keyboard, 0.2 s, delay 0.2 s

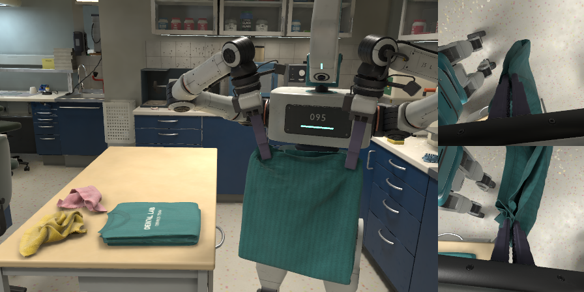R 123 255 880, 30 95 4, -11 8 -99, 6. L 317 255 813, -6 99 12, -42 9 -90, 5. Base. Camera 1442, 0 26 97, 100 -2 0

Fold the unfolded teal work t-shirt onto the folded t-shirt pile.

R> r1 s1 x1 L> x5 B 0 0 -6.6
